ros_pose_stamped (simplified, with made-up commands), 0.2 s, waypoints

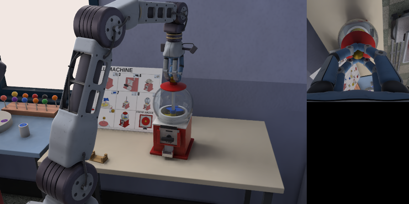R 820 -227 321, 0 0 -100, -97 23 0, 0, tips 19 -4 145, 18 4 145, -18 4 145, -18 -3 145. Base. Camera -308 -373 728, 89 18 -41, 19 -98 -1
pose: {position: {x: 0.8199, y: -0.2274, z: 0.3213}, orientation: {x: 0.619, y: -0.785, z: 0.000, w: 0.001}}
gripper: {position: 0.0000}
thumb: {thumb_x: 0.0191, thumb_y: -0.0041, thumb_z: 0.1448}
index: {index_x: 0.0184, index_y: 0.0039, index_z: 0.1452}
middle: {middle_x: -0.0184, middle_y: 0.0043, middle_z: 0.1451}
ring: {ring_x: -0.0184, ring_y: -0.0026, ring_z: 0.1450}
base: {forward: 0.0000, left: 0.0000, turn_left: 0.000}

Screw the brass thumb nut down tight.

pose: {position: {x: 0.8199, y: -0.2277, z: 0.3225}, orientation: {x: 0.633, y: -0.774, z: 0.000, w: 0.001}}
gripper: {position: 0.0156}
thumb: {thumb_x: 0.0181, thumb_y: -0.0170, thumb_z: 0.1468}
index: {index_x: 0.0184, index_y: 0.0169, index_z: 0.1472}
middle: {middle_x: -0.0184, middle_y: 0.0173, middle_z: 0.1471}
ring: {ring_x: -0.0184, ring_y: -0.0176, ring_z: 0.1470}
base: {forward: 0.0000, left: 0.0001, turn_left: 0.000}
